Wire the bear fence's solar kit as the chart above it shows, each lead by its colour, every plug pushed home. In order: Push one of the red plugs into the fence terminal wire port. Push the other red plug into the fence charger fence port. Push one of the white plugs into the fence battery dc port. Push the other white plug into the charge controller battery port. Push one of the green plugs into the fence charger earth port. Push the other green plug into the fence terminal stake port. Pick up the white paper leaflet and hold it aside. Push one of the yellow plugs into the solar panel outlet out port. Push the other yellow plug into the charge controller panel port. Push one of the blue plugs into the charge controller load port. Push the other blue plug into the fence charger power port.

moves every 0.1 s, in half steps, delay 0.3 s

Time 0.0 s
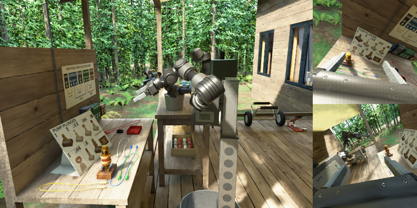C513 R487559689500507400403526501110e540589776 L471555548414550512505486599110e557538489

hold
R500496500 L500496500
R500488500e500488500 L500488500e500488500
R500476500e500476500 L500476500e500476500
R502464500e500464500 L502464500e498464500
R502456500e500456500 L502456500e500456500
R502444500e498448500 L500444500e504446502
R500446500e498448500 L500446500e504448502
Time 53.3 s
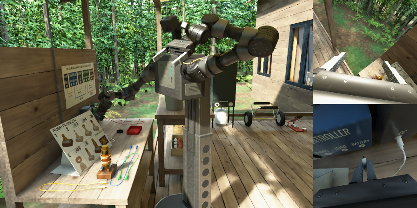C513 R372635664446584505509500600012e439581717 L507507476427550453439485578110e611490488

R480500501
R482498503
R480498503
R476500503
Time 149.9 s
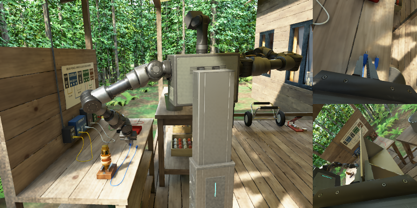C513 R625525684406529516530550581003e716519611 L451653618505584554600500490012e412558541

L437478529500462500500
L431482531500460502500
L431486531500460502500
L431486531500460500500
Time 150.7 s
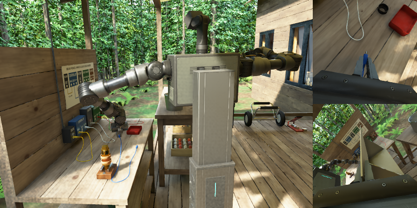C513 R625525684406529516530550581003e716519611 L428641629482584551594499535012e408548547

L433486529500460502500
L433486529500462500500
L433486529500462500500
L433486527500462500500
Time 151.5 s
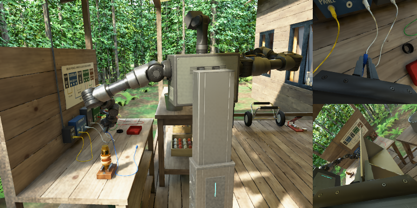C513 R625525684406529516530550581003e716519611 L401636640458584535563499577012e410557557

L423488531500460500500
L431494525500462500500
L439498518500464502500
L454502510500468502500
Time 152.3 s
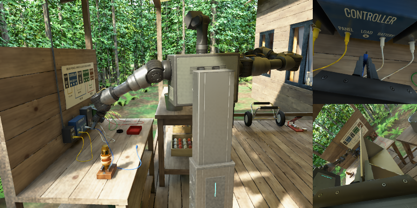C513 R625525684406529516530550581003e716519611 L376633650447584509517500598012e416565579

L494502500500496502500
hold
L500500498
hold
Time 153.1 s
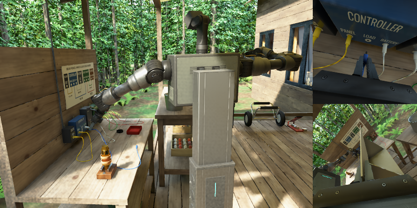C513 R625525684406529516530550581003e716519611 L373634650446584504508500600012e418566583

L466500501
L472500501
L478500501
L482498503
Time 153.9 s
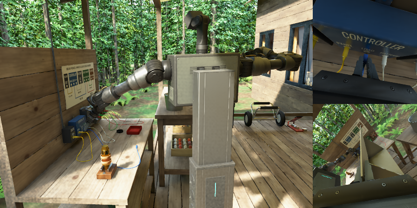C513 R625525684406529516530550581003e716519611 L363635650446584504508500600012e417564586

L468500503
L468502503
hold
L480502503
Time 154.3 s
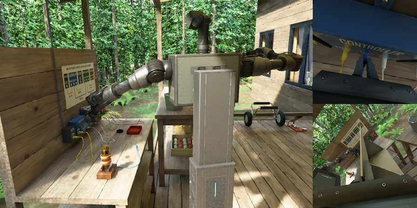C513 R626525683406529516529550581003e716519611 L361635650447585504509501600012e417563588

L492502502
L500502502
L504502500
hold
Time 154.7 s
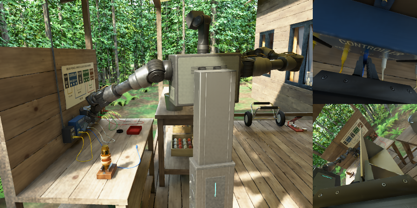C513 R626525683406529516529550581003e716519611 L361635650448585504509501600012e417563588

hold
hold
hold
L504500498500500498514
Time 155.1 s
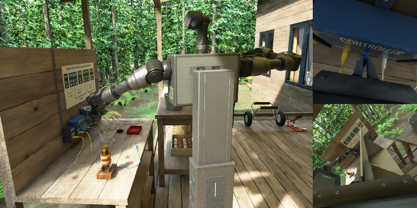C513 R624525684406529516530550581003e716519611 L361635650446584505509500600012e417563586

hold
hold
hold
L502496500
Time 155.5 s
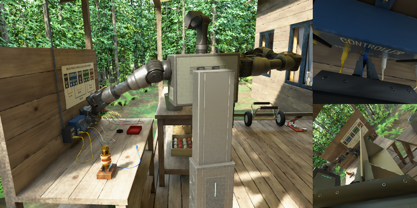C513 R625525684406529516530550581003e716519611 L361635650446584505509500600012e417563586

L512488498
L526474497
L551466488500504500500
L571464479500512500500
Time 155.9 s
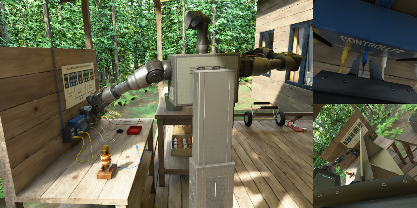C513 R625525684406529516530550581003e716519611 L362635650446584505509500600026e417563586

L587478467502524500500
L596496458504534498500e483502415
L600514450504538498500
L600522448504540498500
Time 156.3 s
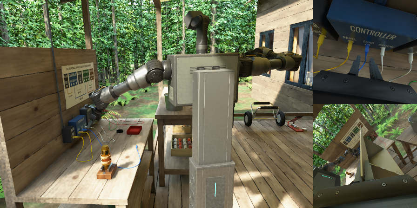C513 R625525684406529516530550581003e716519611 L371629649446584507512499599026e415563581

L600526450504542496500
L600522450504542496500
L602520450502542496500
L602516450502542498500
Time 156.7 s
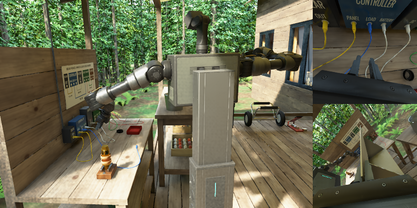C513 R625525684406529516530550581003e716519611 L390630640450584522536497593026e412562564

L600514450502542500500
L598514450500542500500
L598512448498542502500
L598510448498542502500
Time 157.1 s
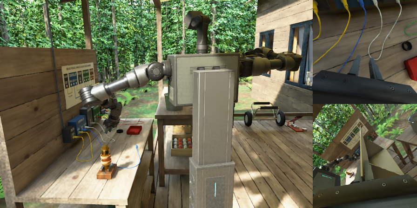C513 R625525684406529516530550581003e716519611 L412634630460584538563494578026e409553551

L600508448498544502500
L600508448500542502500
L598508448500540502500
L596508448500540502500e537552429
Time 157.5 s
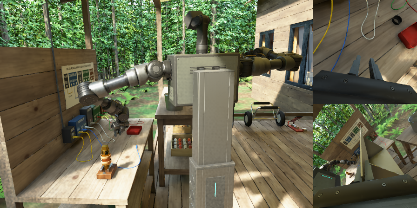C513 R625525684406529516530550581003e716519611 L431637619472584547582496557026e408548544

L592510456500540502500
L580514463500536504500
L559516478500532504500
L536518491500528502500
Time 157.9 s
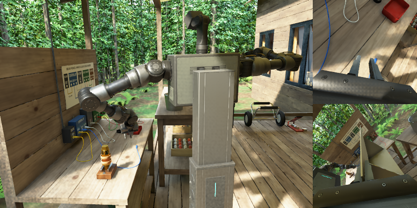C513 R625525684406529516530550581003e716519611 L451638609485584552595498532026e412553533

L514516505500520500500
L504514506498512500500
L500508504498506500500
hold
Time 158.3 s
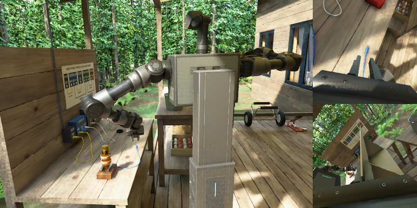C513 R625525683406529516530550581003e716519611 L462641606494584554599500512026e418561525

hold
hold
L500500500
L500508506502502500500
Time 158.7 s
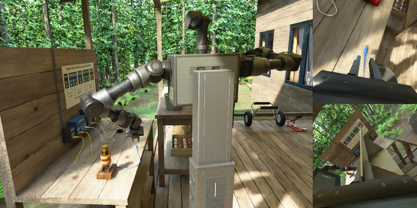C513 R625525684406529516530550581003e716519611 L462643607496584554600500508026e417560527

L501520514502504500500
L501534522500504500500
L501548532500504500500
L501554536500504500500
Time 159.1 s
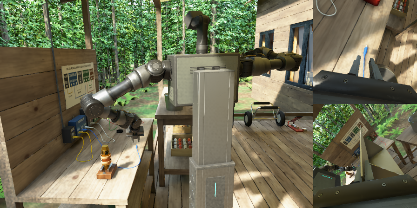C513 R625525684406529516530550581003e716519611 L462644607496584554600500507026e417561527

L501552534
L499540526
L499528518
L500516510
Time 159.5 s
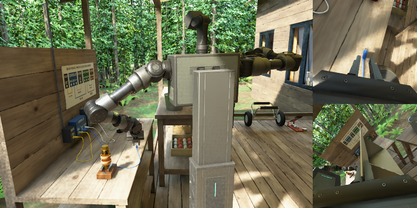C513 R625525684406529516530550581003e716519611 L462653614498584555600500504026e421569529

hold
hold
L500500500
hold
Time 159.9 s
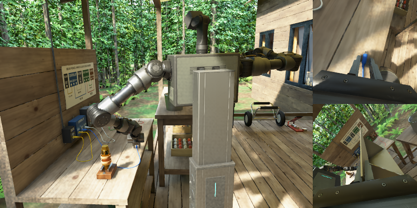C513 R625525684406529516530550581003e716519611 L462658617498584555600500504026e424575531

L500500500500500500475
hold
hold
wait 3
L500498500
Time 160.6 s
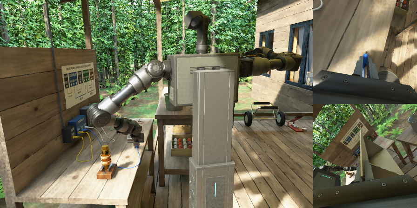C513 R625525684406529516530550581003e716519611 L462658617498584555600500504012e424575531

L500486500
L498468500
L494448506
L487432514500498500500
L475424527500486500500
L462422539500474500500
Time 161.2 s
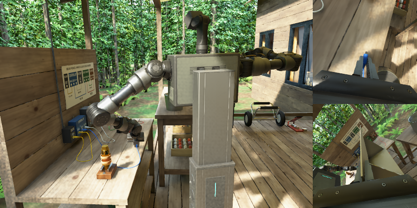C513 R625525684406529516530550581003e716519611 L462656617498584555600500504012e422573531

L454430546500468500500
L454440546500470500500
L458452540500474500500
L465460533500480500500
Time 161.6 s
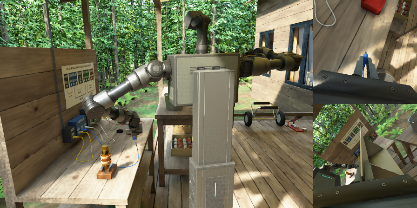C513 R625525684406529516530550581003e716519611 L458644620495584554600500510012e415564538

L475472521500486500500
L483482513500490500500
L492492506
L496498502
